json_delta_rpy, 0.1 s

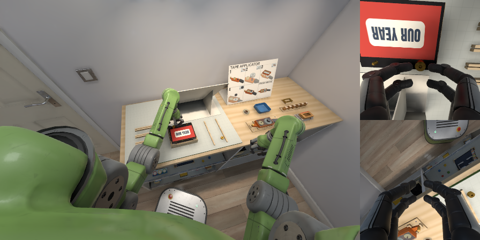R 471 -325 92, 0 0 -100, 6 100 0, 15, tips 19 -15 146, 18 16 147, -18 15 147, -18 -16 146. L 510 186 79, -1 -1 -100, -52 85 0, 27, tips 18 22 130, 18 -22 131, -18 -21 130, -18 22 131. Base. Head 16 54. Camera 103 20 748, 56 16 -81, 28 -96 0

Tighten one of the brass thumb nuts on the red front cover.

{"left": {"position": {"x": -2.6, "y": 2.0, "z": 0.1}, "rotation": {"roll": 0.5, "pitch": 0.2, "yaw": 12.2}}}
